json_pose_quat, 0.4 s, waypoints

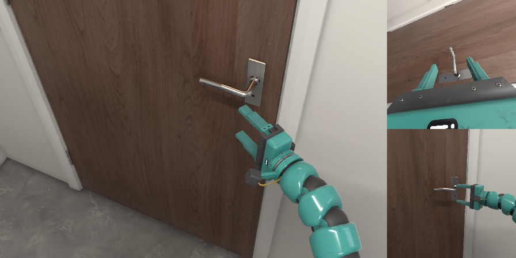R 885 -115 1031, 97 24 -5, 7 -6 100, 70. Camera 300 185 1881, 57 -18 -80, -34 -94 -3
{"arm": {"position": [0.885, -0.115, 1.031], "rotation": [0.401, 0.469, 0.554, 0.559], "gripper": 0.070}}

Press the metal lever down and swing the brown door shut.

{"arm": {"position": [0.884, -0.115, 1.031], "rotation": [0.403, 0.471, 0.552, 0.557]}}
